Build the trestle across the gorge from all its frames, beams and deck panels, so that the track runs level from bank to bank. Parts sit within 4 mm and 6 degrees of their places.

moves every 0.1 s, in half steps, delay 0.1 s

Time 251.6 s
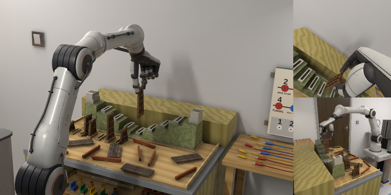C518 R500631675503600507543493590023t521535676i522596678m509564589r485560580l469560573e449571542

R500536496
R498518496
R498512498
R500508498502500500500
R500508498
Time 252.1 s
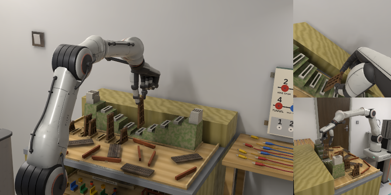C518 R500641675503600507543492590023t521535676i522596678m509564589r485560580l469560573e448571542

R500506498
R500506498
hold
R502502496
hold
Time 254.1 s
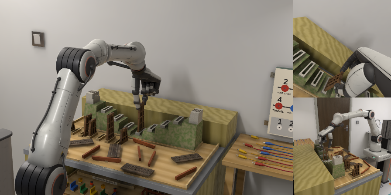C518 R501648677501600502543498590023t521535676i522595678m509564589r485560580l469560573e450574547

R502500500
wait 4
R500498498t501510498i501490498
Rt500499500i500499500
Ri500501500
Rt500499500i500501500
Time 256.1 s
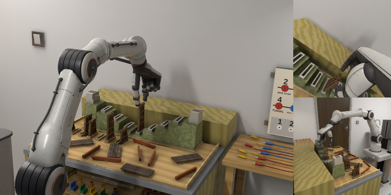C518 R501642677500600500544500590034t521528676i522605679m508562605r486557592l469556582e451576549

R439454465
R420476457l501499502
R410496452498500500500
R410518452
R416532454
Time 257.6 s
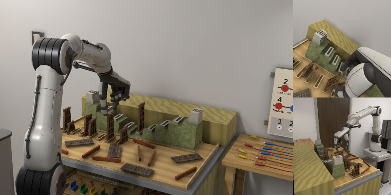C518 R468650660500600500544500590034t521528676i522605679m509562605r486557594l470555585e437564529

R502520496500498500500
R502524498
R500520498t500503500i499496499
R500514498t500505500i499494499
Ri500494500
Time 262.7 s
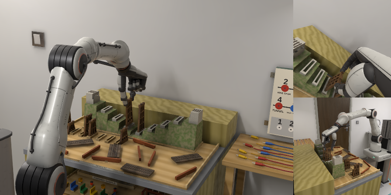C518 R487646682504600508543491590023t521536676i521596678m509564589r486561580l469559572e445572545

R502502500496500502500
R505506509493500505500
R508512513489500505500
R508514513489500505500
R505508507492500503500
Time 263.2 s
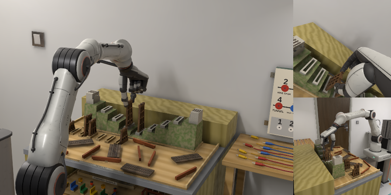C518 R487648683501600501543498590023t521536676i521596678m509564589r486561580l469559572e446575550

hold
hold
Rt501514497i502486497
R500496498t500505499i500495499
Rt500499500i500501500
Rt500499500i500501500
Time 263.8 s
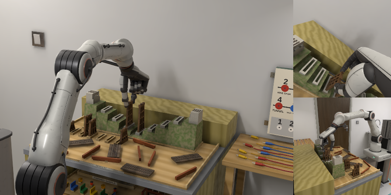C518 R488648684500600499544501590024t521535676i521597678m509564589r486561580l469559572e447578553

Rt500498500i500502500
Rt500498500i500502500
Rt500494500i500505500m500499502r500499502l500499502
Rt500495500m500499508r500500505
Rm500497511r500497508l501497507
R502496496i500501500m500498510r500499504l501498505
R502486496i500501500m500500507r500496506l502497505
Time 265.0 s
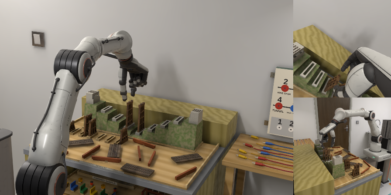C518 R486638684500600500544501590034t521528676i521605678m509562605r486556592l470554582e447577552

R407482499l501501502
R399500500
R395508501
R395510499
R399510498498498502500
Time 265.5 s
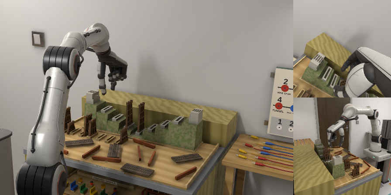C518 R461634685500600500544500590034t521528676i521605678m509562605r486557594l470555585e438574550

R397508498
R399510500500498500500
R397514498
R401524498
R411536499
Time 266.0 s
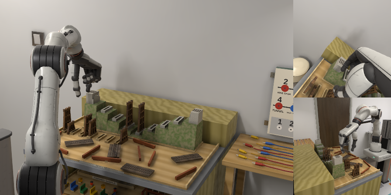C518 R432638685501600499543500591034t521528676i521605678m509562605r486557594l470555585e429574549

R432552500
R458560499
R481550496
R496530497
R502510496
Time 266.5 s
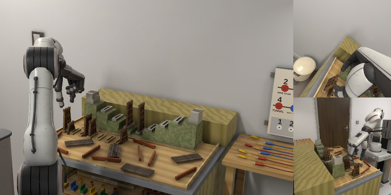C518 R416652685501600499542501591034t521528676i521605678m509562605r486557594l470555585e424575552

hold
R502496498
hold
hold
hold
R500508496
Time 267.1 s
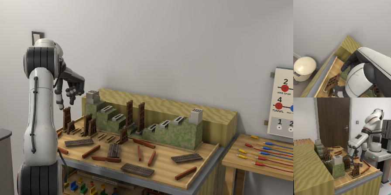C518 R416653685500600499542501591034t521528676i521605678m509562605r486557594l470555585e424575552

R500518496
R500524498
R500522498t500502500i500497500
R502514498t500505500i500495500
R502504498i500495500
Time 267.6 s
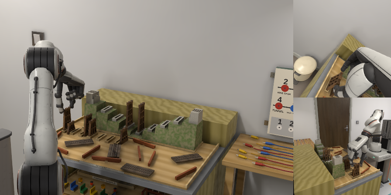C518 R416658685500600499542501591033t521529676i521604678m509562605r486557594l470555585e424576552

R502500498502500500500t500504500i500495500
Rt500503500i500495500
Rt500503500i500495500
R500496496t500499500i500499500
Rt501506499i501493499m500500499r500500499l500500499
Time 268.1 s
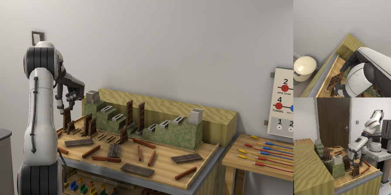C518 R416659685500600500542500591025t521534677i522598678m509562605r486557594l470555585e424576552

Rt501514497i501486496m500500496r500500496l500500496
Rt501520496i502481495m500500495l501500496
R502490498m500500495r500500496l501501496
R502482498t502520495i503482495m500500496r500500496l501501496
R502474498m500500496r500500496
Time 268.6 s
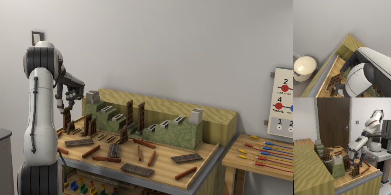C518 R416658685500600500542500591023t521535676i522595678m509562599r486557589l470556580e424576552

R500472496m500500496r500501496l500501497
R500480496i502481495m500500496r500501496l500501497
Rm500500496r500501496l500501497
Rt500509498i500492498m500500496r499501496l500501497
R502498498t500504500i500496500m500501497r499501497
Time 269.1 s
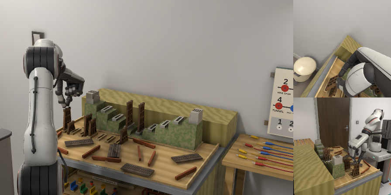C518 R416654685500600500542500591000t523554672i524578673m509562592r486558583l470558574e424575551

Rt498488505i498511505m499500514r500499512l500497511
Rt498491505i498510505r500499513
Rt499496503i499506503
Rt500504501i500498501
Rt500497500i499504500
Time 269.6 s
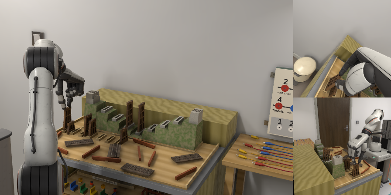C518 R416654685500600500542500591005t521547676i522585678m509562605r486557594l469555585e424575551

Rt500488500i499510500
Rt500480500i499515500
Rt500482500i499517500
Rt500491500i499513500
Rt500498500i499510500
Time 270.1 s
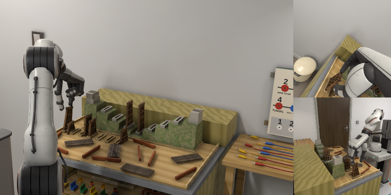C518 R416654685500600500542500591031t521528677i522600678m509562606r486557594l469555585e424575551

Ri499508501
Ri500502500
Ri500498500
Ri500497500
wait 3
R507494505495502505500
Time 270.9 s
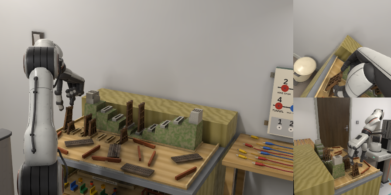C518 R416654685500600500542500591035t521528677i521606678m509562605r486557594l469555585e424575551

R513490510487502512500
R518490514484502514500
R516490514485502512500
R509492507493502507500
R502494500498500504500
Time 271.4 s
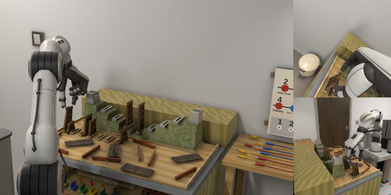C518 R419653688492599489543513589034t521528677i521606678m509562605r486557594l469555585e426581560

R500496496
hold
R502500498
R502508498
R502518496502502498500
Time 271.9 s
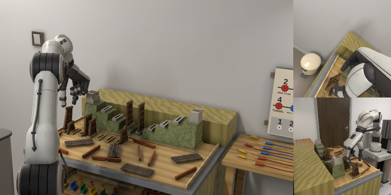C518 R419652688490599488543515589034t521528677i521606678m509562605r486557594l469555585e426582560

R500522496
R500520496t500503500i500497500
R502514498t500505500i500495500
R502506498t500505500i500495500
Rt500505500i500494500
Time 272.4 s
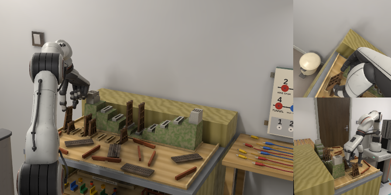C518 R419658688491599489544514589031t521531677i522603678m509562605r486557594l469555585e426581560

Rt500504500i500494500
Rt500504500i500494500
Rt500501500i500498500
Rt500508498i500492498m500500498r500500498l501501498
Rt501516496i502485496m500499495r500500496l501501496
Rt501520495i502480495r500500496
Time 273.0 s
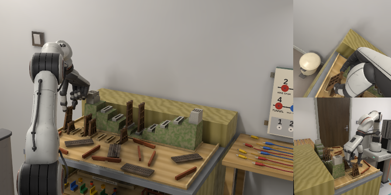C518 R419658688491599489544514589024t522535677i522598678m509562605r486557593l469555584e426581560

R502490498m500500495r500500496l501501496
R500482498t501520495i502480495m500500495r500500496l501501496
R500474496t502520495r500501496
R500474496m500500496r500501496l500501497
R502482498m500500496r500501496l500501497
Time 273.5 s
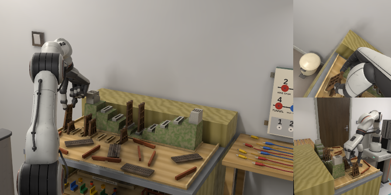C518 R419655688491599489544514589021t521536676i521597678m509561597r486558586l470557578e426581560

R502492498
Rm500501496r499501496l500501497
hold
R502496496
R502486496m500502498r500502498l500501499
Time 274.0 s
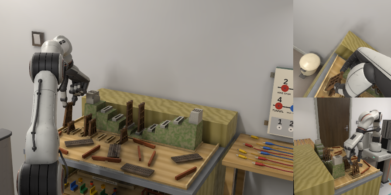C518 R419653688491599489544514589022t521536676i521597678m509562591r486559581l469559573e426581560

R502470498
R507446495
R517426492
R536418484
R555424473502500498500
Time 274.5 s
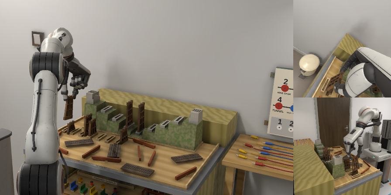C518 R421643688491599489544513589023t521536676i521597678m509564589r486560579l469560572e426581559

R576446465504500498500
R588472459
R594492458502498498500
R597498456503500496500
R597500454503500496500
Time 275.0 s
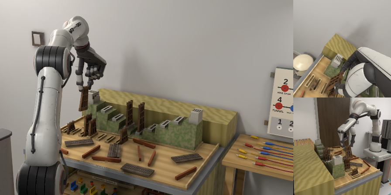C518 R441631679493599492544511589023t522536676i521597678m509564589r486560579l469560572e433573549

R597500456503500496500
R598500458
R597500456504500498500
R599498454503500496500
R595498454503500496500
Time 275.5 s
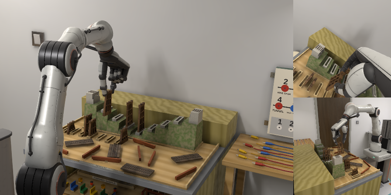C518 R468632668495600495544507590023t522536676i521597678m509564589r486560579l469560572e439568537

R593500456503500496500
R596500458
R596498464503500496500
R600500474505500493500
R589500505509502493500
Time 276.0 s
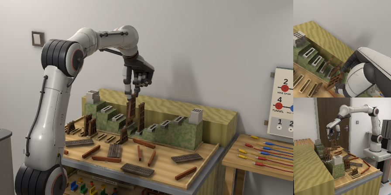C518 R495632657498600498544502590023t522536676i521597678m509564589r486560579l469560572e444566531

R581504537511502493500
R557518554511500493500
R535530556511500493500t500520495
R516530536
R504526514
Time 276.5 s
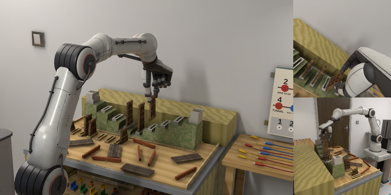C518 R514636667503600507544492590023t521536676i521597678m509564589r486560579l469560572e452571539

R498518502
R498516498
R498512498502500500500
R498508498
R500506498502500500500
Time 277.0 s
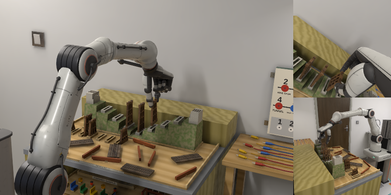C518 R514642669504600508544491589023t520537676i521597678m509564589r486560579l469560572e452571541

R500504498
R500502498
Rt503520495
hold
hold
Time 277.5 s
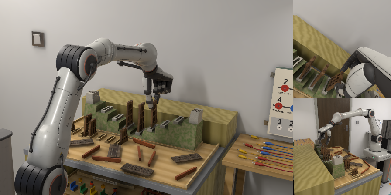C518 R514643669505599509544490589023t520537676i521597678m509564589r486560579l469560572e452571540

R500500498
R500502498502502502500
R498502498502504502500
hold
hold
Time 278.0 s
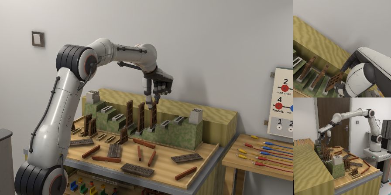C518 R514644669504599510545490589023t521536676i521597678m509564589r486560579l469560572e452571540

hold
R500504496
R500510496500498498500
R499508494
R497504494
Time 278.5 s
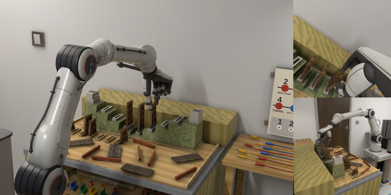C518 R514645669504599510545489589023t521536676i521597678m509564589r486560579l469560572e452571540

R500504500496500502500
R503506506493500505500
R507512511489500505500
R508512513489500505500
R503508508
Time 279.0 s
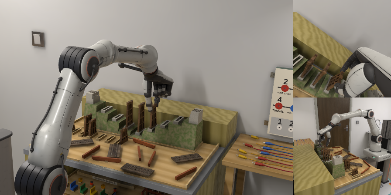C518 R514648670502600505545495589023t521536676i521597678m509564589r486560579l469560572e454574544

R500500500498500500500
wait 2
Rt501515497i502484496
R500498498t500505499i501495499
Rt500499500i500501500
Rt500499500i500501500
Rt500498500i500501500
Rt500498500i500502500
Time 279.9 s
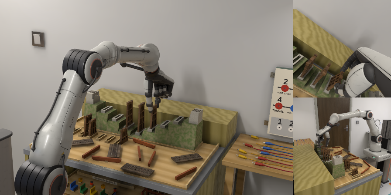C518 R515649671501600501545499589026t521534676i521599678m509564589r486560579l469560572e455576547

Rt500495500i500506500m500499503r500499502l500499502
Rt500494500m500499508r500496504l500500504
Rt500496500m500499508r500498508l500498505
R500492498m500500509r500499506l501497508
R500480498m500499508r500500504
R496462497m500498506r500500503l501500502
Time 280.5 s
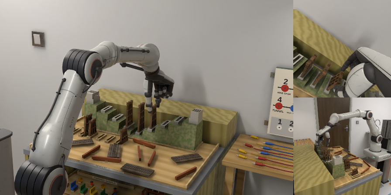C518 R515648671501600501545499589034t521529676i521605678m509563598r486558587l469557579e455576547

R488440497m500500503r500500503l501500502
R468434498i500499500m500500502r500500503l501500502
R438448501500502500500r500500503l501499503
R414472502498504500500r500500503
R400494504498504500500
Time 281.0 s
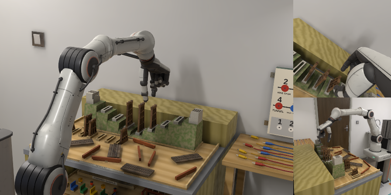C518 R507635671501600502545498589034t521528676i521605678m509562605r486557591l470556584e452573544

R396508505
R394514505498502502500
R396516505498504502500
R398516506
R396514505500502500500
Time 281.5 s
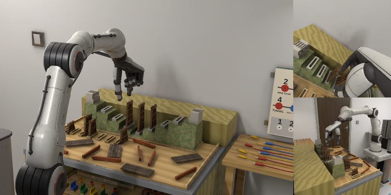C518 R479637673500600500549499587034t521528676i521605678m509561605r486557593l470556585e442569540

R398514504498504500500
R398522504498504502500
R402532504
R418546502498502502500
R440558501
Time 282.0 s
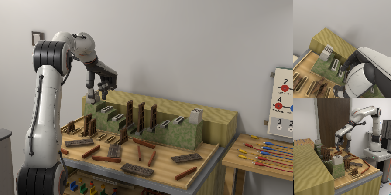C518 R451644675501600500551500586034t521528676i521605678m509561605r486557593l470556585e434569540

R464562500
R486546498
R498524496
hold
hold
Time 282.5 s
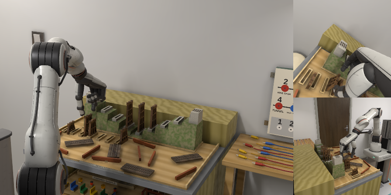C518 R442657675500600499552501586034t521528676i521605678m509561605r486557593l470556585e431570543

hold
hold
R502508498502502500500
R502520496
R500526496500502500500
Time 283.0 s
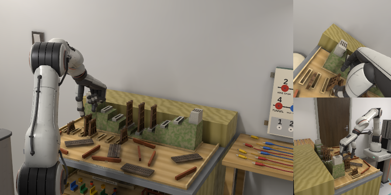C518 R442658675500600500552500585034t521528676i521605678m509561605r486557593l470556585e431570543

R502520498t500503500i500496500
R502512498t500505500i500494500
R502506496i500494500
Rt500504500i500494500
Rt500503500i500494500
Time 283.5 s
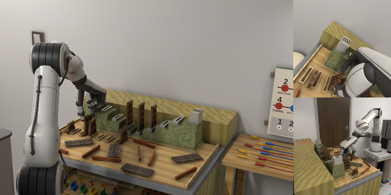C518 R442663675500600499553501585026t521533676i521599678m509561605r486557593l470556585e431571544

Rt500504500i500494499
hold
Rt501511498i501488497m500500496r500500497l500500497
Rt502519495i503482495r500500496l501500496
R502496498t502520495i503481495m500500495r500500496
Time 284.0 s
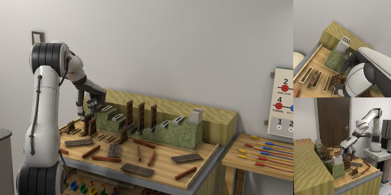C518 R442663675500600500553500585023t521534677i521596678m509562603r486557592l470556583e431571544

R502490498t502521495i503480495m500500495r500500496l501501496
R502482498r500500496
R500474496m500500496r500501496l501501497
R500474496m500500496r500501496l500501497
R500482498
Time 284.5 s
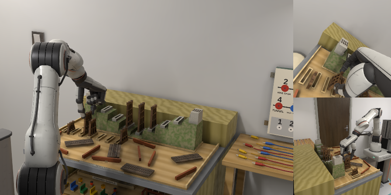C518 R442659675500600500553500585022t521535676i522595678m509562596r486558585l470557577e431570543

Rm500500496r499501496l500501497
hold
R502498496m500501497r499501497l500501497
R502496496
R502486498m500502498r500502499
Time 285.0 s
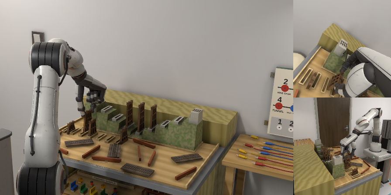C518 R442658675500600499553500585023t521535676i522595678m509562590r486559580l469559573e431570543

R502470498
R504446500
R508424499r499502499l500501500
R517406504502498500500
R527406509
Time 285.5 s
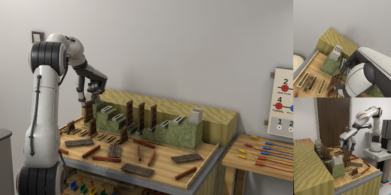C518 R443645676500600500553500585023t521535676i522595678m509564589r486561580l469560572e431569542

R549424518504494498500
R570452528506492497500
R587486534506492497500
R589516534508492497500
R582532530508492497500
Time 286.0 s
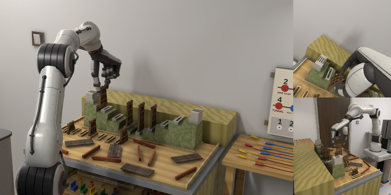C518 R460632683502600503548496588023t521535676i522595678m509564589r485561579l468560572e436571545

R574534525507494495500
R546528517506496497500
R525524507
R508520501
R502518498
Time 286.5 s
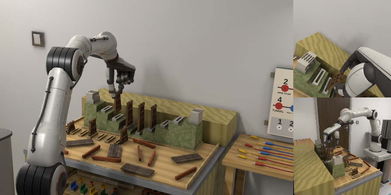C518 R474640689503600507543492590023t521535676i522595678m509564589r485561579l468560572e441575550

R500514496502500500500
R502510498
R502506498
hold
R500500496
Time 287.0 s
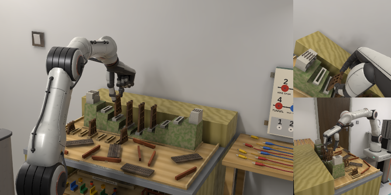C518 R474644689504600508543491590023t521535676i522595678m509564589r485561579l468560572e441575550

hold
hold
hold
R500500498502500498500
R500502498502502498500
R500506498
